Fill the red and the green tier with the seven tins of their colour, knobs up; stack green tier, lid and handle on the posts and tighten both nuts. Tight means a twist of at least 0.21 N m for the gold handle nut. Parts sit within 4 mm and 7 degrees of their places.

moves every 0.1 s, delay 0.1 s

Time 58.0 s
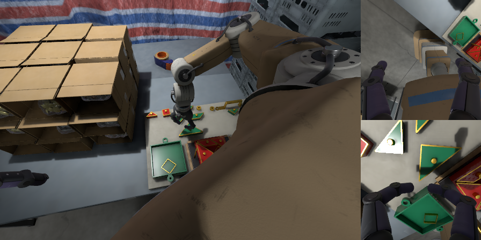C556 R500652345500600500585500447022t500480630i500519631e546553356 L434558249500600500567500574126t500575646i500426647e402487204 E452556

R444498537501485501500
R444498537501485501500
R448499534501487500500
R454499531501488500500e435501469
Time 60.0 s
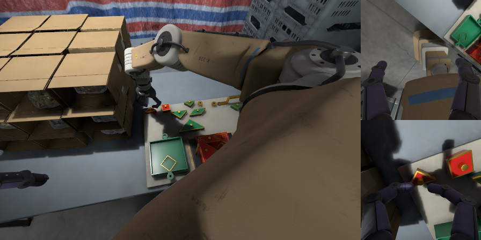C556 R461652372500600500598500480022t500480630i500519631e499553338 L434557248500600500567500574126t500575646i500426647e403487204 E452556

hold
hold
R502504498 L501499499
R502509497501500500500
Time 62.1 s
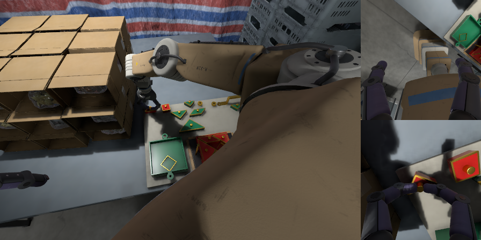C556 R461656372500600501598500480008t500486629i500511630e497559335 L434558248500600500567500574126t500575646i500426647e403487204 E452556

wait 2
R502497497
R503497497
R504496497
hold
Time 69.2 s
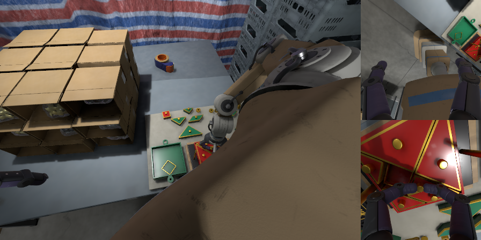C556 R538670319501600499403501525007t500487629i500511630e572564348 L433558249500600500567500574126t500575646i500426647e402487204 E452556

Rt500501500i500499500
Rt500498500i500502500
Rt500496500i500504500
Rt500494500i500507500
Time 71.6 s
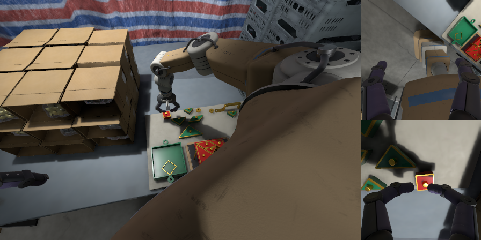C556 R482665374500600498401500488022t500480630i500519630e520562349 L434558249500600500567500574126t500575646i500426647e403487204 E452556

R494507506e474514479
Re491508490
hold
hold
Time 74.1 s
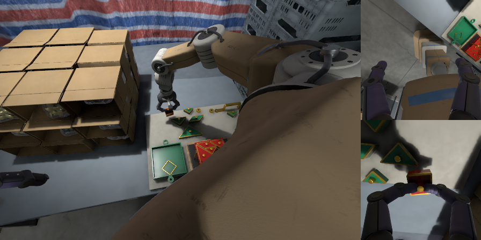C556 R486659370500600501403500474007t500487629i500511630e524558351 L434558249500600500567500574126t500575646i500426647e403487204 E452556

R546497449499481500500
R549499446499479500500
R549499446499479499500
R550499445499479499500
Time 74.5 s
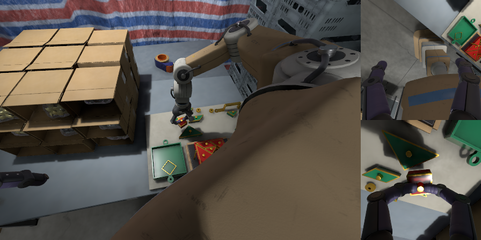C556 R505658350499600501415500448007t500487629i500511630e546556355 L434558249500600500567500574126t500575646i500426647e402487204 E452556

R548499446499479499500
R549499448499483499500
R550499449499490500500
R552499454499495500500e536500490
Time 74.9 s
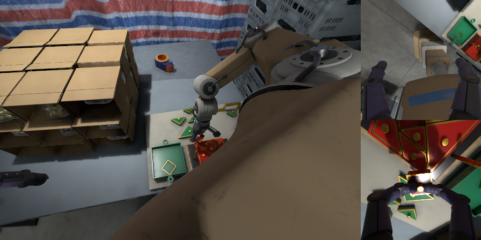C556 R525658328500600501432501427007t500487629i500511630e561557353 L434558249500600500567500574126t500575646i500426647e402487204 E452556

R551499466e540493488
R545503477
R533510487
R521512494
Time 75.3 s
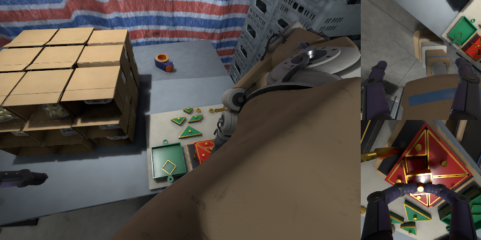C556 R545659315500600500434500425007t500487629i500511630e577556348 L433558249500600500567500574126t500575646i500426647e402487205 E452556

R509506498
hold
R500499499
hold
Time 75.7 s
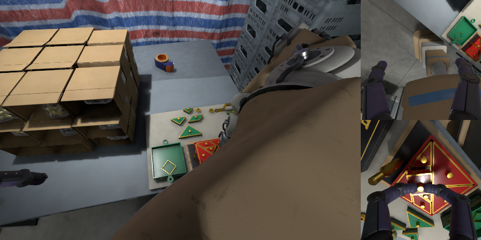C556 R548662314500600500434500425007t500487629i500511630e581555346 L433558249500600500567500574126t500575646i500426647e402487204 E452556

hold
R500499499500501500500
R500500499500502500500
R499502499500503500500
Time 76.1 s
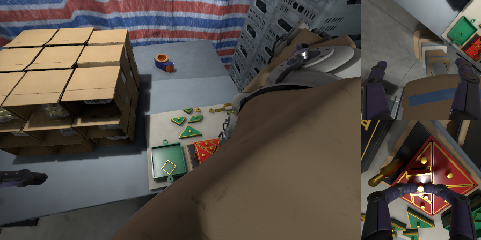C556 R548663314500600500433500426007t500487629i500511630e581555346 L433558249500600500567500574126t500575646i500426647e402487204 E452556

R499503498
R500503499
R501504499t500505498i500490494
R500504498
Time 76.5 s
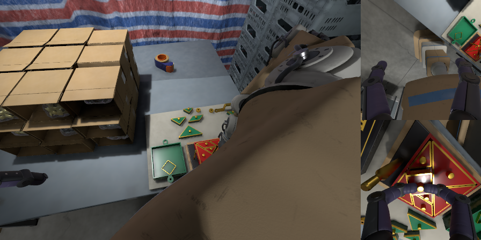C556 R548664315500600500431500427007t500487629i500511630e580556346 L433558249500600500567500574126t500575646i500426647e402487204 E452556

R500504498
R500504499
R500504499
R500504499
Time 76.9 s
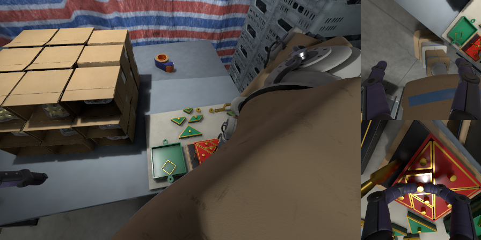C556 R548667314500600500431500427007t500487629i500511630e579558346 L433558249500600500567500574126t500575646i500426647e402487204 E452556

R500504499
R501504499
R501504498
R500499499
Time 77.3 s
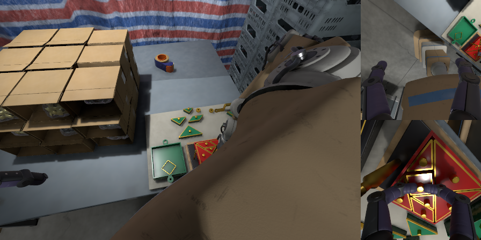C556 R548669315500600500431500427007t500487629i500511630e578559346 L433558249500600500567500574126t500575646i500426647e402487204 E452556

R500497499
hold
hold
hold
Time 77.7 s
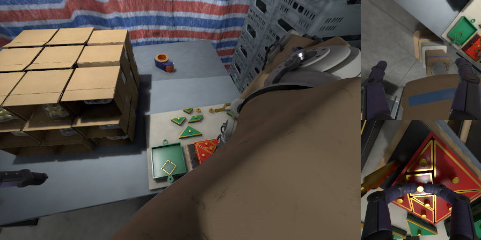C556 R548669314500600500431500427007t500487630i500511630e578559346 L433558249500600500567500574126t500575646i500426647e402487204 E452556

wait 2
R500498498
R500496497
R500497497
R500500498
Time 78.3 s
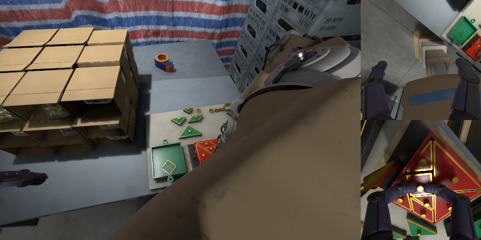C556 R548668314500600500431500427007t500487630i500511630e578559346 L433558249500600500567500574126t500575646i500426647e402487204 E452556

R500503499
R501503498
R501498498
hold
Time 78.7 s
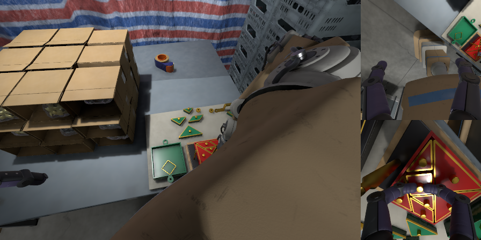C556 R548669314500600500431500427008t500486629i500510629e578560346 L433558249500600500567500574126t500575646i500426647e402487204 E452556

R500498498
hold
hold
hold
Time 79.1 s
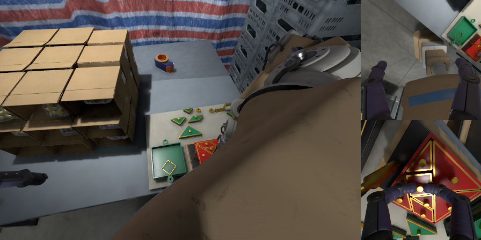C556 R548669314500600500431500427008t500486629i500511630e578559346 L433558249500600500567500574126t500575646i500426647e402487204 E452556

hold
R501499500
R501499500500499500500
R501501500
R501502499
R500503499
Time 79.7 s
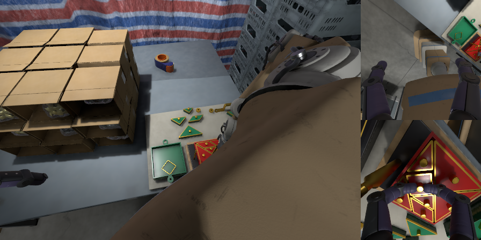C556 R548669314500600500432500427008t500486630i500511630e578559346 L433558249500600500567500574126t500575646i500426647e402487204 E452556

hold
hold
hold
Rt500503499i500495498
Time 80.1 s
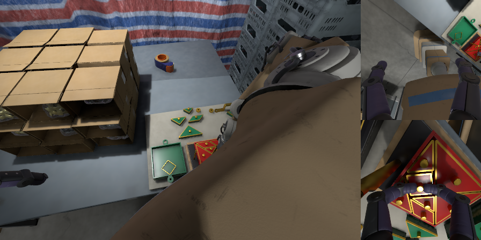C556 R548670314500600500432500427008t500486630i500511630e578560346 L433558249500600500567500574126t500575646i500426647e402487204 E452556

Rt500501500i500499500
Rt500498500i500502500
Rt500496500i500504500
Rt500493500i500507499
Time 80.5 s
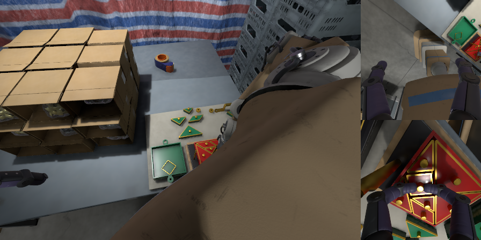C556 R548670315500600500432500427010t500486630i500512631e578560346 L433558249500600500567500574126t500575646i500426647e402487204 E452556

Ri500507500
Rt500498500i500505500
hold
R499493500
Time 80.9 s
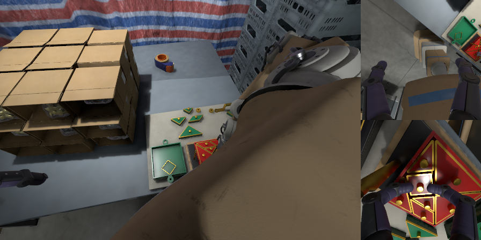C556 R548670314500600500432500427023t500479630i500518630e578560346 L433558249500600500567500574126t500575646i500426647e402487204 E452556

R497482502501499500500
R489479511501496500500
R476485523500493500500
R464492536500491500500
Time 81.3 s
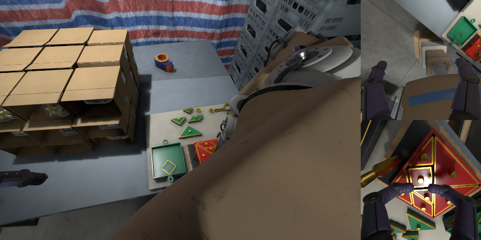C556 R546665317499600500434500425022t500480630i500519630e579557347 L433558249500600500567500574126t500575646i500426647e402487205 E452556

R456495545500489499500
R453497547500488499500e462501514
R453498547501488499500e460500513
R453498547501489500500e459501510
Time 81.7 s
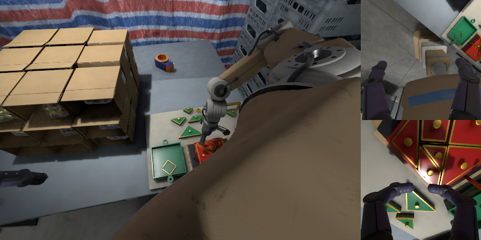C556 R529663334500600500446499416022t500480630i500519630e568556352 L433558249500600500567500574126t500575646i500426647e402487204 E452556

R453498546501489500500
R453499546501488500500
R455500545501489500500
R465505535501491500500
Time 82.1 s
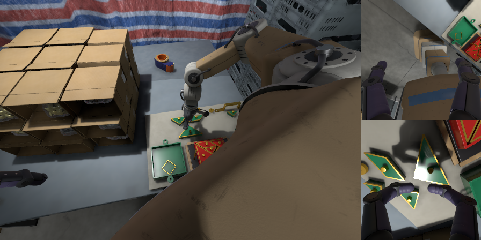C556 R509663355500600500461500408022t500480630i500519630e551557355 L434558249500600500567500574126t500575646i500426647e402487204 E452556

R478513522501494500500
R490514510501497500500
hold
hold
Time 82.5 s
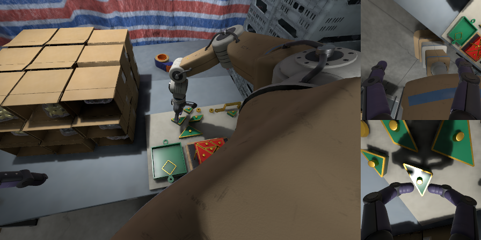C556 R499667366500600499470499405022t500480630i500519630e538560354 L434558249500600500567500574126t500575646i500426647e403487204 E452556

hold
hold
R500505498
R500511498
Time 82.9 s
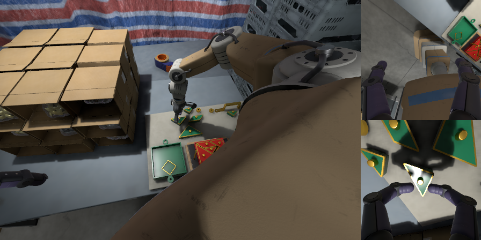C556 R499668366500600500470500405022t500480630i500519630e538561354 L434558249500600500567500574126t500575646i500426647e403487204 E452556

R501512499
R501511499t500506500i500496500
R501506498
R500501498i500496500
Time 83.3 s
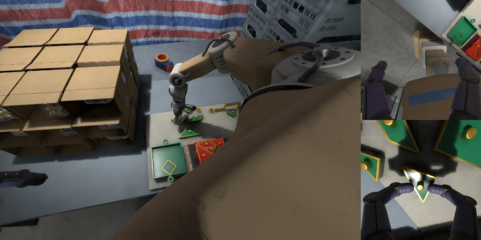C556 R499673366500600500470500405021t500481630i500519630e536564352 L434558249500600500567500574126t500575646i500426647e403487204 E452556

Rt500503500i500496500
Rt500502500i500496500
Rt500503500i500496500
Rt500499500i500499500
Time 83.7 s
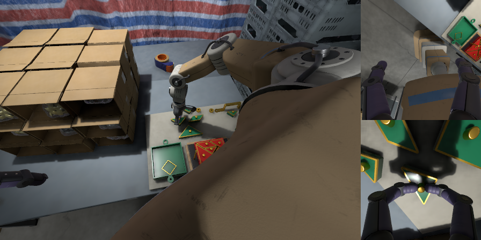C556 R499674366500600500470500405011t500487630i500514630e536565352 L434558249500600500567500574126t500575646i500426647e403487204 E452556

Rt500501498i500497498
Rt500503497i500493496
Rt500506496i500491495
R500495499t500505497
R500481498t500506497i500492496
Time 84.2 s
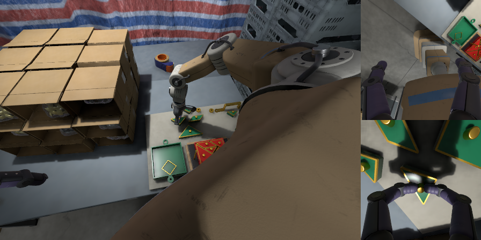C556 R499674366500600500470500405008t500487629i500512629e536565352 L434558249500600500567500574126t500575646i500426647e403487204 E452556

R500466497500501500500
R499463492500504500500i500491496e509479508
R496467484500508500500t500505498e505482506
R491477469500512499500
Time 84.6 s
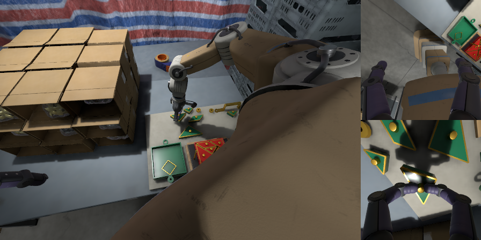C556 R498662364499600501466500406008t500488629i500512630e540558355 L434558249500600500567500574126t500575646i500426647e403487204 E452556

R487487456499514499500
R483494445499516500500
R481498436499518500500
R481499433500519500500
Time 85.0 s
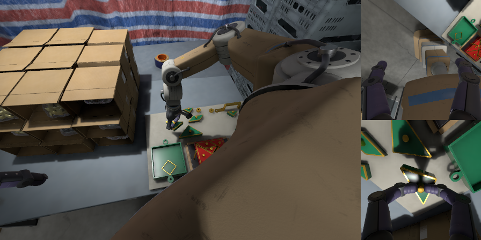C556 R492657345500600501447500415007t500487629i500512630e538558355 L434558249500600500567500574126t500575646i500426647e403487204 E452556

R480499433500519500500e462516485
R479499433499520500500e455513481
R480499434499520500500e447505477
R481499435500519500500e444500472
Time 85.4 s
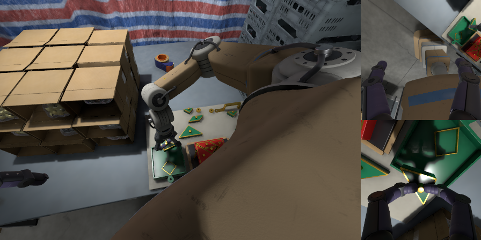C556 R484657320500600501428500431007t500487629i500512630e522565349 L434558249500600500567500574126t500575646i500426647e403487204 E452556

R482500440500518500500e448500467
R488506456499514500500e466506471
R494511473499509500500
R498509488
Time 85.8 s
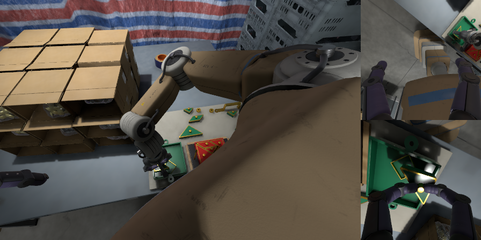C556 R477660296500600501412501452007t500487629i500512630e503566337 L434558249500600500567500574126t500575646i500426647e403487205 E452556

hold
hold
hold
hold
